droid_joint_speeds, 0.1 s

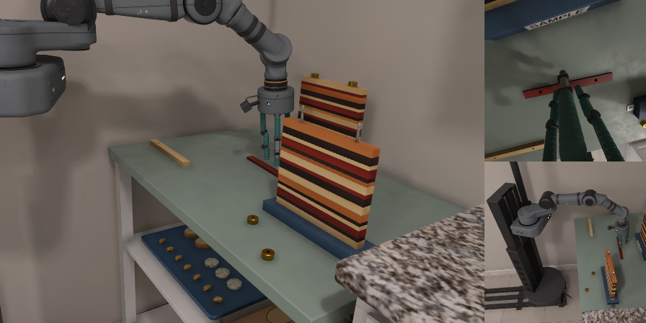R joints -39 30 78 48 -14 57 -55, 702 187 43, 10 3 -99, 74 -67 5, 43. Torso joints 839. Base. Camera 312 -924 442, 24 91 -34, 97 -23 5

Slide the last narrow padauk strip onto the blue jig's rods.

[0.33, -0.45, 0.08, -0.24, -0.30, 0.68, -0.05, 0.67, 0.000, 0.000, 0.000, 0.00]
